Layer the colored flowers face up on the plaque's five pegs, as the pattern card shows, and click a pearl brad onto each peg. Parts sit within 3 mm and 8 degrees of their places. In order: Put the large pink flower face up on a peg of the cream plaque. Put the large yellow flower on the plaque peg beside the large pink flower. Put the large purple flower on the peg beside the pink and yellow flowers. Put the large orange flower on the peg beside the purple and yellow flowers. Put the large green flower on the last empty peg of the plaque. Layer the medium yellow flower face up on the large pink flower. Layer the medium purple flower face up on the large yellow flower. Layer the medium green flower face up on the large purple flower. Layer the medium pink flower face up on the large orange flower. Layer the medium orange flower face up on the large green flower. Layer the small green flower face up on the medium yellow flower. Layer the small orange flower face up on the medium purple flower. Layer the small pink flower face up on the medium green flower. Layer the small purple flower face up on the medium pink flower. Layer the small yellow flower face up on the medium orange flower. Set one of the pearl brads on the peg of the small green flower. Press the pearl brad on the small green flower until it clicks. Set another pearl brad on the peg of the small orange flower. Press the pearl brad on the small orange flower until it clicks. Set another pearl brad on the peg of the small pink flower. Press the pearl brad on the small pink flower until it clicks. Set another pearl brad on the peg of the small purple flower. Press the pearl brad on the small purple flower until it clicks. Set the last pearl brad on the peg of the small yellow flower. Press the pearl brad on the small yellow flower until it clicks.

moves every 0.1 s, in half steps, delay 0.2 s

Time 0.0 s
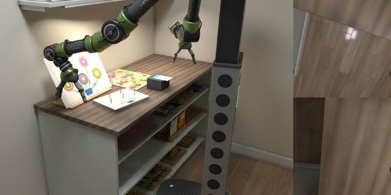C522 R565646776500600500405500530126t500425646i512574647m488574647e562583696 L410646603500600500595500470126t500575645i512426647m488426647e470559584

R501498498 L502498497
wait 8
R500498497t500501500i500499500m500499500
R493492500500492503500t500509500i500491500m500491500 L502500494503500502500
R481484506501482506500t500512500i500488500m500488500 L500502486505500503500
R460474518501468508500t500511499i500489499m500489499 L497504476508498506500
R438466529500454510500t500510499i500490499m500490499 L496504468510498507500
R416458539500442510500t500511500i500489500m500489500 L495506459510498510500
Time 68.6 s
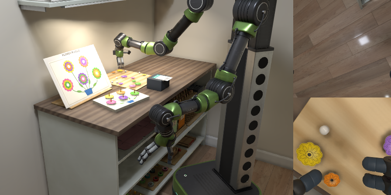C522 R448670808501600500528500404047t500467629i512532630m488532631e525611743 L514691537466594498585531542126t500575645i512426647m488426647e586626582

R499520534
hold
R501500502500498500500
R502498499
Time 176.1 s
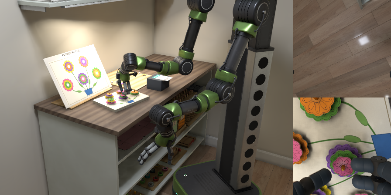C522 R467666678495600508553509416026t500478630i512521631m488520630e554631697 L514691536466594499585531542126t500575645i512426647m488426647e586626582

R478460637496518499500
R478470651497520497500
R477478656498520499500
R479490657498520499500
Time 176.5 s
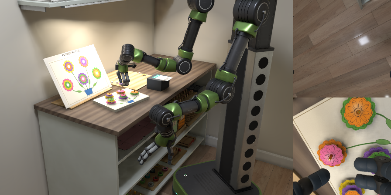C522 R463659698497600506544506411029t500477630i512522631m488522631e552631702 L514691536466594499585531542126t500575645i512426647m488426647e586626582

R479500657498520501500
R481518655498520499500
R481536648498520499500
R485556627498518499500
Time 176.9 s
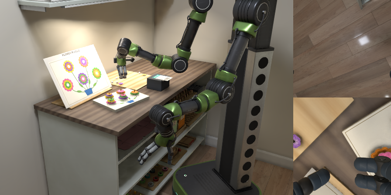C522 R459659724498600504534504406029t500477630i512522631m488522631e549630708 L514691536466594499585531542126t500575645i512426647m488426647e586626582

R490568600498516501500
R497568563500512500500
R499558534500510500500
R501536512
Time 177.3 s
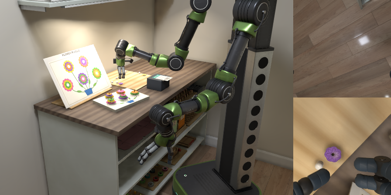C522 R457669743500600502525502403029t500477630i512522631m488522631e546629713 L514691537466594499585531542126t500575645i512426647m488426647e586626582

R501518504
hold
hold
hold
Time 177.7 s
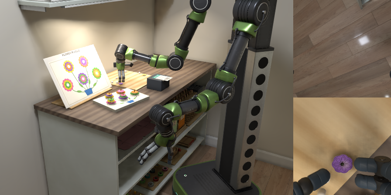C522 R457674744500600502522502402029t500477630i512522631m488522631e546629713 L514691536466594499585531542126t500575645i512426647m488426647e586626582

hold
hold
hold
R501498498
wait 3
R502512501
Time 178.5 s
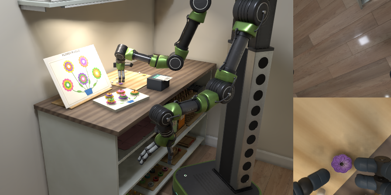C522 R457674744500600502522502403029t500477630i512522631m488522631e546629713 L514691536466594499585531542126t500575645i512426647m488426647e586626582

R502526501
R504530501
R502522501
R502510501
hold
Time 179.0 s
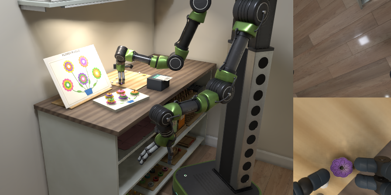C522 R457678744500600502522502402029t500477630i512522631m488522631e546629713 L514691536466594499585531542126t500575645i512426647m488426647e586626582

hold
hold
Rt500504500i500496500m500495500
Rt500505500i500490500
Rt500505500i500495500m500495500
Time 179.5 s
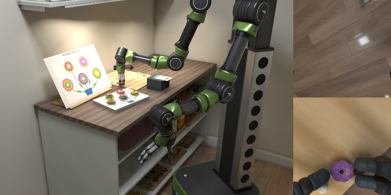C522 R457679744500600502522502402027t500478630i512522631m488521631e546629713 L514691536466594499585531542126t500575645i512426647m488426647e586626582

Rt500505500i500495500m500495500
Rt500505500i500500499m500495500
Rt500501499i500499499m500499499
Rt500503498i500498499m500498499
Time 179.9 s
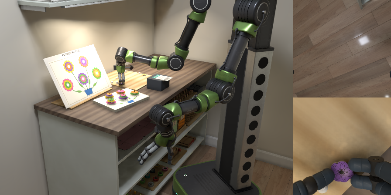C522 R457679744500600502522502403017t500483630i512516631m488517631e546629713 L514691536466594499585531542126t500575645i512426647m488426647e586626582

Rt500503497i500497499m500497498
Rt500504498
hold
hold
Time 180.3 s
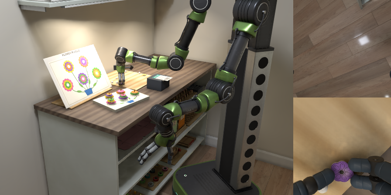C522 R457679744500600502522502403017t500482629i512516631m488517631e546629713 L514691536466594499585531542126t500575645i512426647m488426647e586626582

R501478498500496500500
R504456493500488500500
R508430469501472502500
R514416440502454501500
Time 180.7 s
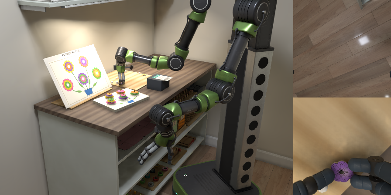C522 R457676744500600502524502403017t500482629i512516631m488517631e546629713 L514691536466594499585531542126t500575645i512426647m488426647e586626582

R520414401502438501500
R522420371502430501500
R520438349503430503500
R518454341503432503500
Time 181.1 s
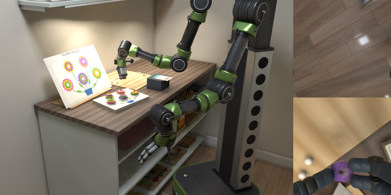C522 R459663730498600503552504415017t500482629i512515631m488517631e553631709 L514691536466594498585531542126t500575645i512426647m488426647e586626582

R512478349503440503500
R506496365501450502500
R500514396501462502500
R499522428501474502500
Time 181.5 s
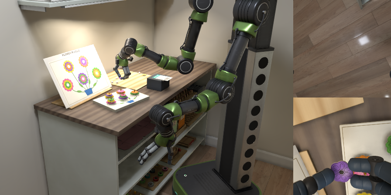C522 R461657705495600505579507439017t500482629i512515631m488517631e558632705 L514691536466594499585531542126t500575645i512426647m488426647e586626582

R499518461499484502500
R500510484
R501502496499498502500
hold
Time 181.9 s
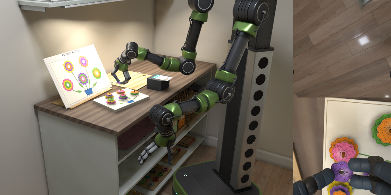C522 R461660696493600504586508449017t500482629i512515631m488517631e560632704 L514691536466594499585531542126t500575645i512426647m488426647e586626582

hold
R501498502
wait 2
R501498504
hold
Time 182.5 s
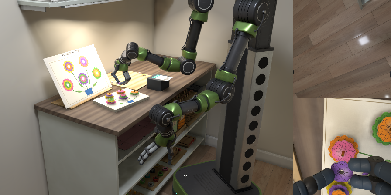C522 R461661696493600504586508449017t500482629i512515631m488517631e560632704 L514691536466594499585531542126t500575645i512426647m488426647e586626582

hold
hold
R504512505m500498499
R504524507t500503499
R507528509i500498499m500498500
